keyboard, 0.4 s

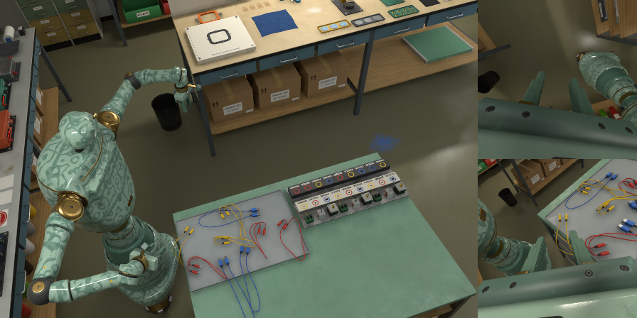R -469 1436 745, 27 57 78, 94 1 -33, 40. L -401 1375 1522, 0 100 0, -34 0 -94, 41. Base. Camera 1640, -7 77 64, 100 9 0

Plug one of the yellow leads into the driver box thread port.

B 14 47 -1.4
